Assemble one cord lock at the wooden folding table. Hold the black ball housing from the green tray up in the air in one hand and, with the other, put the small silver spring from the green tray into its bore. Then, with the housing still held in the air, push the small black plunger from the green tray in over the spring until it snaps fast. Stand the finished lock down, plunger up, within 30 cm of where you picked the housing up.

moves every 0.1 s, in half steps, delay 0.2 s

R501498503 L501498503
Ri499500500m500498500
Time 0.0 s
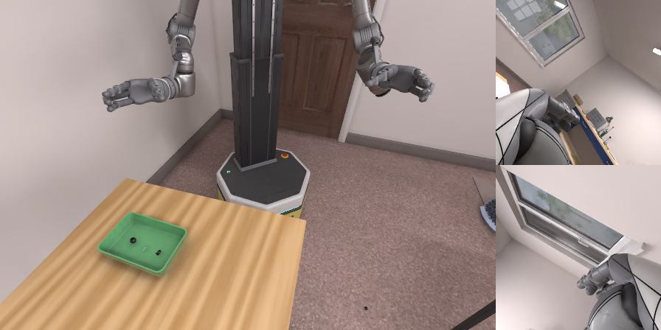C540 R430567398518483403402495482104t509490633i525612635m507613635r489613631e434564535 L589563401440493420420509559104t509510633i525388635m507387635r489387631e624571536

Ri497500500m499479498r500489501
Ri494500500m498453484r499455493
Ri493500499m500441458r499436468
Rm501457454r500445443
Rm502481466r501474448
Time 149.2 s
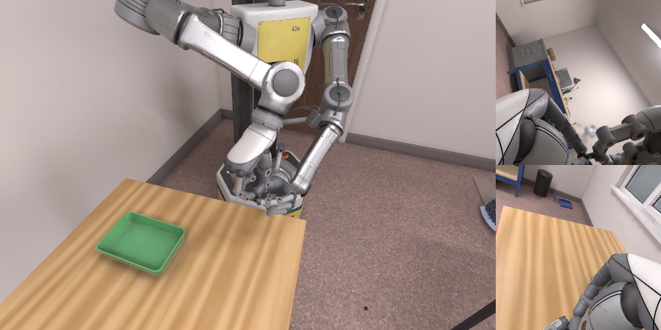C540 R500601347512599493420505440000t518543622i519560624m507549568r489546560e444520413 L502606348427462443438501579000t517461634i518439635m507451568r489453560e576601455

R501500503496490498500t499506498 Lt500465483
Rt499506498 Lt500465483
Rt499506498i502491495 Lt501465483
Rt499506498 Lt501465483
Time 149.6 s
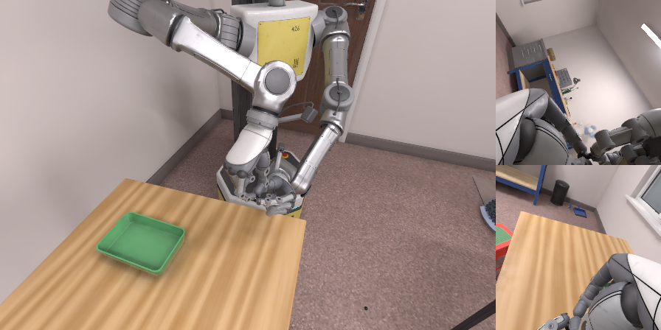C540 R500601347514599492428504431000t518543622i519560624m507549568r489546560e440521414 L502605348427462443438501579000t517461634i518439635m507451568r489453560e575600455

Rt498508497i502489494 Lt501465483
R503500504t499509497i502488494 Lt501465483
R503502504t498509497 Lt501465483
R503504504t499509497 Lt501465483
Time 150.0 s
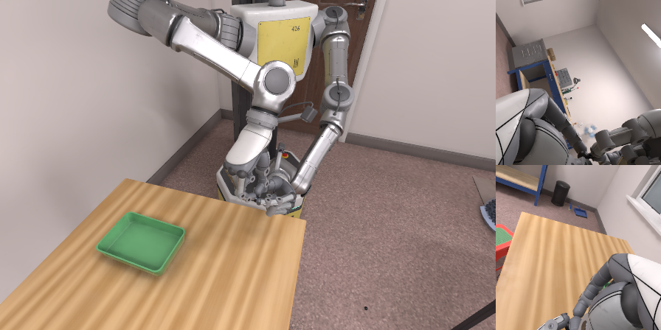C540 R500601347514599492428505431000t518543622i519560624m507549568r489546560e440521414 L502605347427462443438501579000t517461634i518439635m507451568r489453560e575600455

R504504502t499509496 Lt501465483
R504504502t499509496 Lt501465483
R504504505t498509496 Lt501465483
Rt498509497 Lt501465483
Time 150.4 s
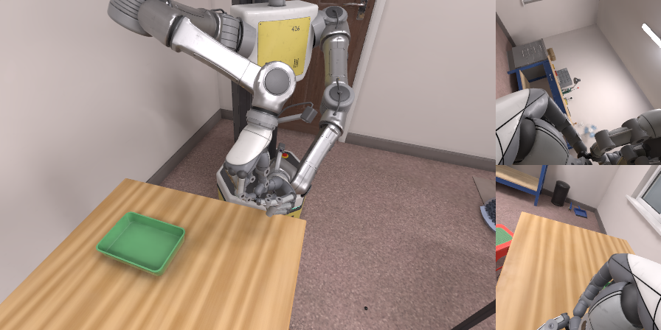C540 R500601347514599492428504431000t518543622i519560624m507549568r489546560e440521414 L502606348427462443438501579000t517461634i518439635m507451568r489453560e575601455

R503504504t498509497 Lt501465484
Rt498509497 Lt501465484
Rt498509497 Lt501465483
Rt499510496i503486492 Lt501465483
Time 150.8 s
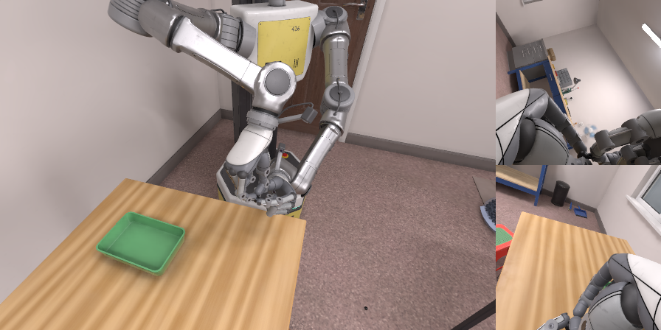C540 R500602347514599492428504431000t518543622i519560624m507549568r489546560e440521414 L502606348427462443438501579000t517461634i518439635m507451568r489453560e576601455

R503504504t498511496i503485492 Lt501465483
R504506505t499512495 Lt501465483
Rt498511496 Lt501465483
R505508503t498511496 Lt501465483
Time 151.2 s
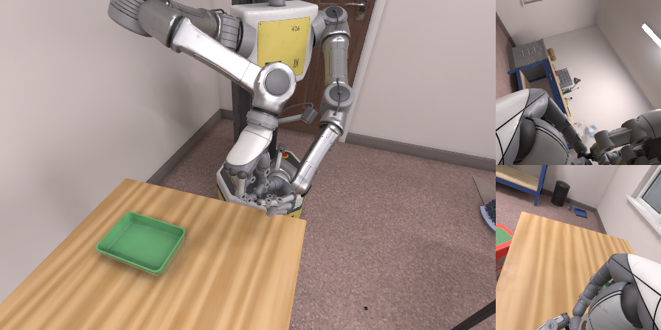C540 R500602347514599492428504431000t519543622i520560624m507549568r489546560e440521414 L502606348427462443438501579000t517461634i518439635m507451568r489453560e576601455

Rt498511496i502485491 Lt501465483
R504508505t498511496 Lt501465483
Rt498511496 Lt501465483
Rt498511496 Lt501465483
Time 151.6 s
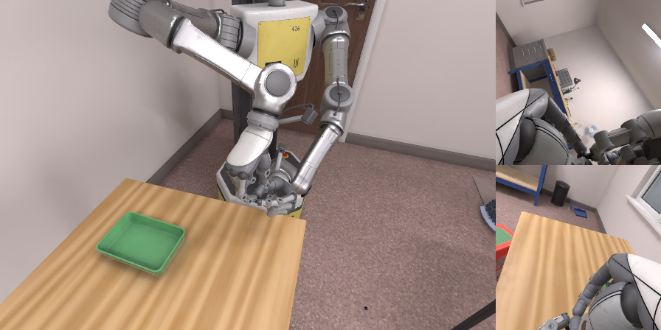C540 R500602347514599492428504431000t519544622i520560624m507549568r489546560e440521414 L502606348427462443438501579000t517461634i518439635m507451568r489453560e576601455

Rt498511496 Lt501465483
Rt498511496 Lt501465483
Rt498512495i502483490 Lt501465483
R506508505t499513495 Lt501465483
Rt499513495i503482489 Lt501465483
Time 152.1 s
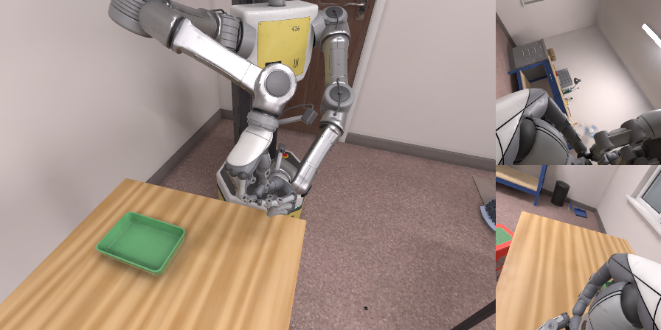C540 R501602347514599492428504431000t519544622i520561624m507549568r489546560e440521414 L502606348427463443438501579000t517461634i518439635m507451568r489453560e576601455

R506508505t501513495i501485492 Lt501465483
R506510505t501509496i501488494r500500501 Lt501465484i506533482
Rt501509497i502489495m500499502r500500502 Lt501465484
R506508505t500509497r500499502 Lt501465483
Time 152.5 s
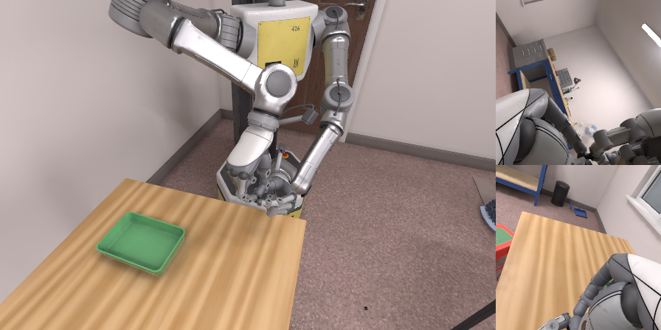C540 R501602347514599491428504431000t519544622i519560624m507549568r489546560e440521414 L502606348427463443438501579000t517461634i518439634m507451568r489453560e576601455

R506508505 Lt501465483
Lt502465483
Lt502465483
Lt502465483
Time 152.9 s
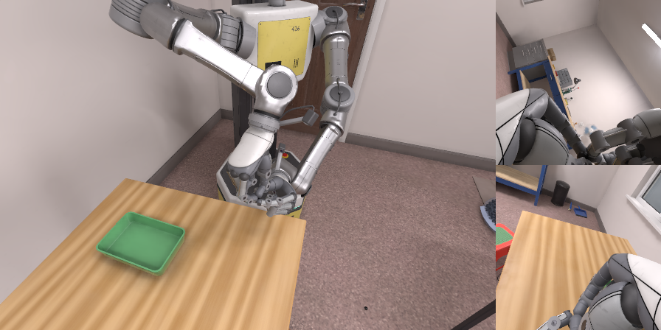C540 R501603347514599491428504431000t519545622i519561624m507548570r489546562e441522413 L502606348427462443438501579000t517462634i517439634m507451568r489453560e576601455

R504504505 Lt502465483
R503502504t500508497 Lt502465483
R501498503t500508497 Lt502465483
R499494502t500507497m500501499r500501499 Lt502465483
R499494502t500506498i502489495e504496500 Lt501465483
R499492502t500506498i502490495m500501498 Lt501465483
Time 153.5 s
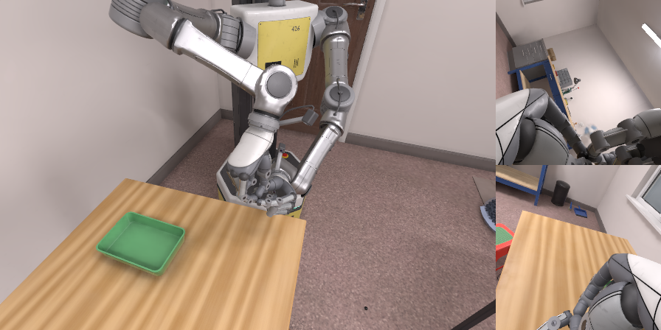C540 R501603347514599492428504431000t519545622i519561625m507548570r489545562e440522414 L502606348427462443438501579000t517462634i517439634m507451568r489453560e576601455

R501492503t500505498r500500499 Lt501465483
R499492502t500505498i502491496 Lt501465483
Rt500505498 Lt501464483
R501496503t500505498 Lt501464483
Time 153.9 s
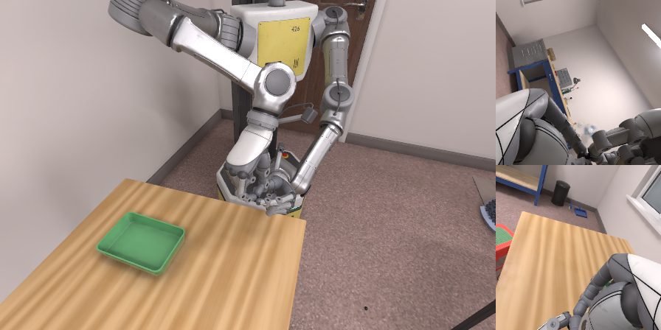C540 R500602347514599492428504431000t519545622i519561625m507549568r489546561e440520414 L502605348427462443438501579000t517462634i518439634m507451568r489453560e575601455

Rt500505498 Lt501465483
Lt501465483
Rt500505498 Lt501465483
Lt501464483
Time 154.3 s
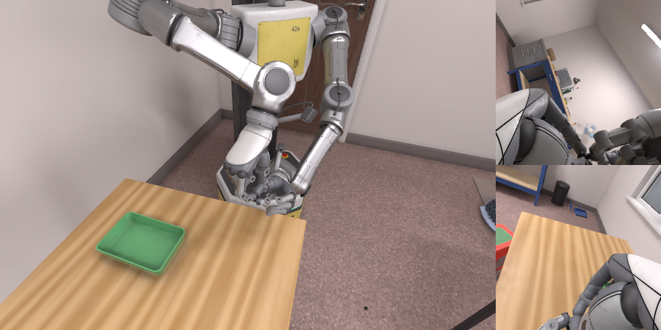C540 R500601347514599492428505431000t519544622i520560625m507549568r489546560e440520414 L502605348427462443438501579000t517462634i518439634m507451568r489453560e575601455

R501494503 Lt501464483
Lt501464483
R499492502 Lt501464483
Ri501492496m500499501r500500501 Lt501464483
Lt501465483
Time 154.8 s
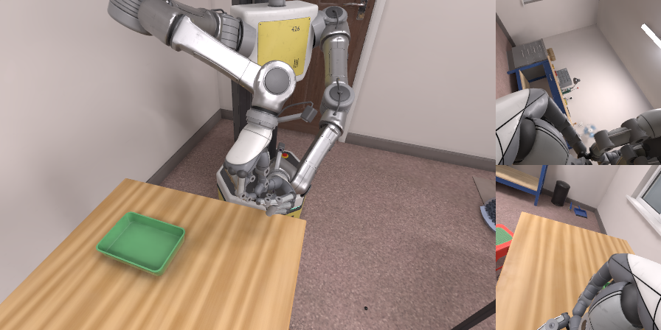C540 R500601347514599492428505431000t519544622i520560625m507549568r489546560e440520414 L502605348427462443438501579000t517462634i518439635m507451568r489453560e575601455

Rm500499502r500500502 Lt501465483
Lt501465483
Lt501465483
Lt501464483
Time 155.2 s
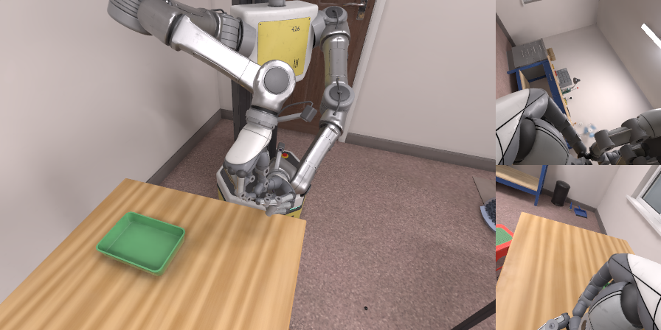C540 R500601347514599492428505431000t518544623i519560625m507548569r489546562e440520414 L502605347427462443438501579000t517462634i518439635m507451568r489453560e575600455

R504498502 Lt501464483
R504500502t501505498i501494497 Lt501464483
Rt500501499i500498499 Lt501465483
Rt500499500i500501500 Lt501465483
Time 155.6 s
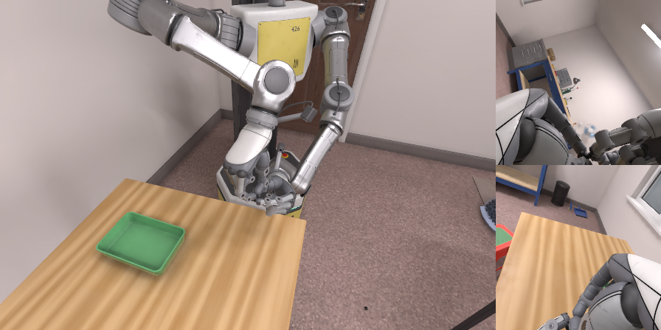C540 R500601347514599492428505431000t518543623i519560625m507548570r489546562e440520414 L502605347427462443438501579000t517461634i518439635m507451568r489453560e575600455

Lt501465483
Rt500499500i500502500 Lt501465483
Rt500498500 Lt501465483
Rt499496500i499503500 Lt501465483
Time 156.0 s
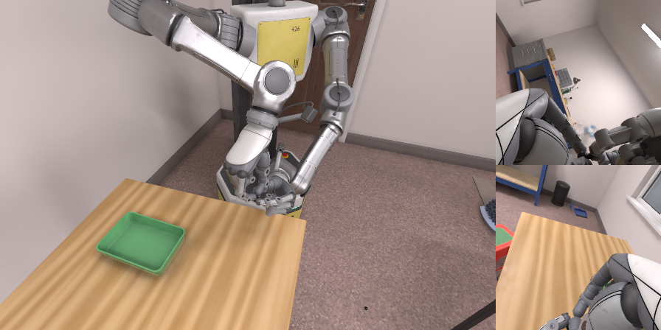C540 R500601347514599492428505431000t518543623i519561625m507548570r489546562e440520414 L502605348427462443438501579000t517461634i518439635m507451568r489453560e575601455

Rt499493499i499506499m500499504r500499503 Lt501465483
Rt499491499i499508499m500500506r500499505 Lt501465483
Ri500505499m499499507r500498507 Lt501465483
Rm499500506 Lt501465483
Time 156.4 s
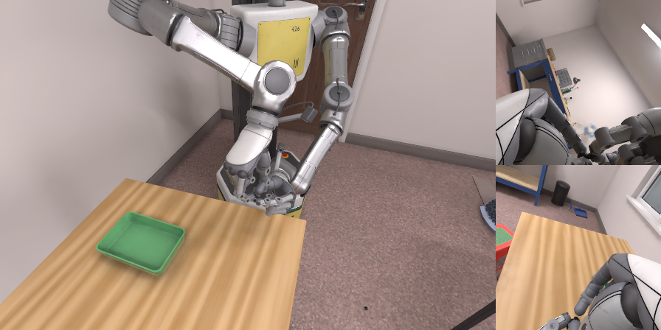C540 R500601347514599492428505431003t517538622i518565624m507547572r489546564e440520414 L502605347427462443438501579000t517461634i518439635m507451568r489453560e575601455

Rt500499500r500499504 Lt501465483
R501498503501500498500 Lt501465483
R499498502507504495500m500500502 Lt501465483
R497500501515506492500 Lt501465483
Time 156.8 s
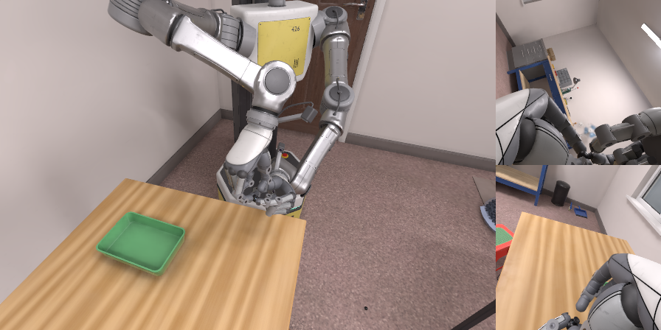C540 R500601347514599492428505431010t517532622i518569624m506547579r489544571e440520414 L502605347427462443438501579000t517461634i518439635m507451568r489453560e575601455

R497502501522508489500 Lt501465483
R497504501525510486500 Lt501465483
R499504502522510489500 Lt501465483
R501504503514508491500 Lt501465483
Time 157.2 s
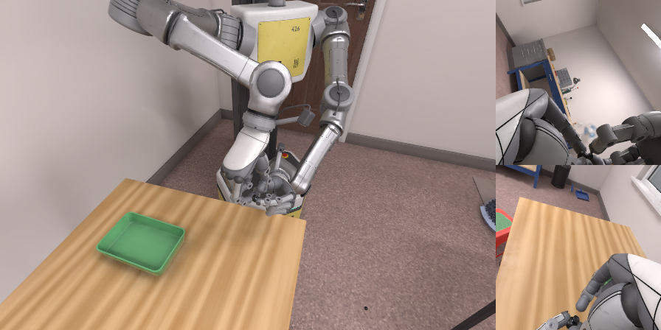C540 R500602347521598503425518436009t517532622i518569624m506547580r489544571e440521414 L502605347427462443438501579000t517461634i518439635m507451568r489453560e575601455

R503506504506504497500 Lt501465483
R504508505503500499500 Lt501465483
R504506505 Lt501465483
R503504504 Lt501465483
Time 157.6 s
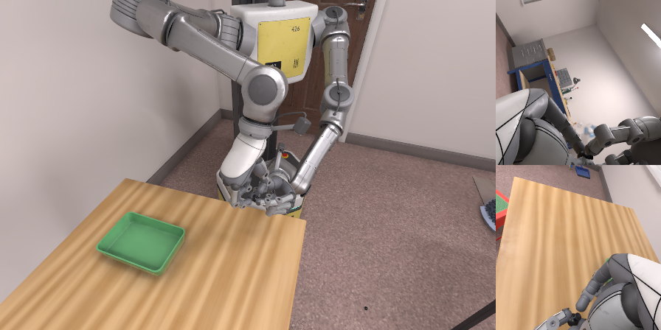C540 R500604347526596512424528442009t517532622i518569624m506547580r489544571e441522413 L502605347427462443438501579000t517461634i518439635m507451568r489453560e575601455

Lt501465483
Lt501465483
R501498503 Lt501465483
Lt501465483
Rt500501500i500498500 Lt501465483
Rt501504500i500495500 Lt501465483
Ri500495500 Lt501465483
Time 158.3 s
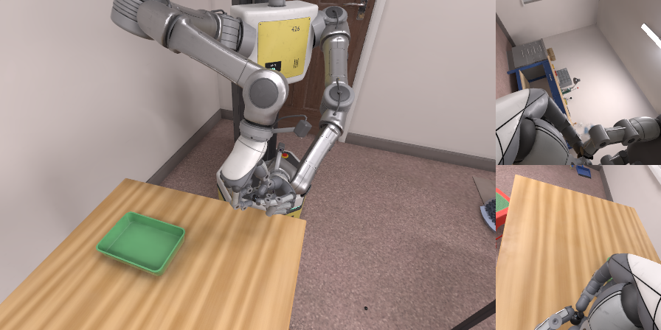C540 R500605348526596512424528441009t517532622i518569624m506547580r489544571e441522413 L502605347427462443438501579000t517461634i518439635m507451568r489453560e575601455

Rt501504501i501495500 Lt501465483
Rt501504500i500499499 Lt501465483
Rt501505500i500500499 Lt501465483
Rt500502499i500496498 Lt501465483
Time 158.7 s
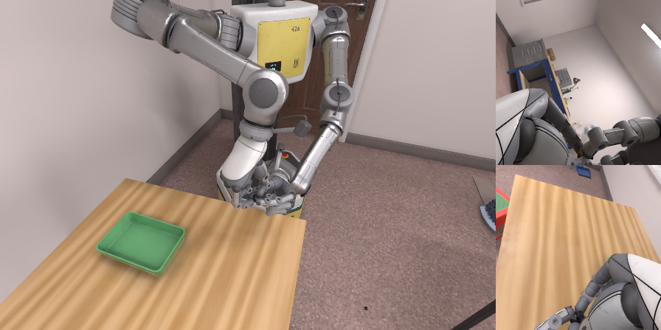C540 R500605348526596512424528442004t517536622i519565625m507547580r489544571e441522413 L502605347427462443438501579000t517461634i518439635m507451568r489453560e575601455

Rt500504498i501493497m500500498r500500498 Lt501465483i506534481
Rt500506498i501490497m500500496r500500497 Lt501465483
Rt500506498i501492497r500500497 Lt501465483
Rt500506498m500500497r500500497 Lt501465483
